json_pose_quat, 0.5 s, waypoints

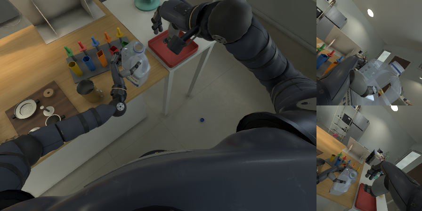R 459 -138 1252, 34 14 -93, 87 32 36, 20, tips 15 29 124, 24 64 125, 6 65 125, -10 40 66, -21 39 59. L 562 -36 1071, 57 -82 0, -78 -54 -32, 61, tips 13 -6 124, 19 -83 126, 2 -82 126, -12 -81 122, -27 -80 109. Base. Head -17 67. Camera 107 -18 1597, 37 -11 -92, -29 -96 0
{"right": {"position": [0.459, -0.138, 1.252], "rotation": [0.099, 0.561, 0.807, 0.157], "gripper": 0.020, "thumb": [0.015, 0.029, 0.124], "index": [0.024, 0.064, 0.125], "middle": [0.006, 0.065, 0.125], "ring": [-0.010, 0.040, 0.066], "little": [-0.021, 0.039, 0.059]}, "left": {"position": [0.562, -0.036, 1.071], "rotation": [0.224, 0.565, -0.427, 0.670], "gripper": 0.061, "thumb": [0.013, -0.006, 0.124], "index": [0.019, -0.083, 0.126], "middle": [0.002, -0.082, 0.126], "ring": [-0.012, -0.081, 0.122], "little": [-0.027, -0.080, 0.109]}, "base": [0.000, 0.000, 0.000], "head": [-0.298, 1.175]}

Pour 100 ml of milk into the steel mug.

{"right": {"position": [0.458, -0.138, 1.253], "rotation": [0.100, 0.561, 0.807, 0.157], "thumb": [0.015, 0.030, 0.124], "ring": [-0.010, 0.040, 0.065], "little": [-0.021, 0.039, 0.060]}, "left": {"position": [0.561, -0.036, 1.073], "rotation": [0.225, 0.565, -0.426, 0.670], "gripper": 0.046, "thumb": [0.022, -0.061, 0.107], "index": [0.020, -0.054, 0.120], "middle": [0.004, -0.064, 0.122], "ring": [-0.012, -0.076, 0.121], "little": [-0.027, -0.077, 0.109]}, "head": [-0.347, 1.200]}
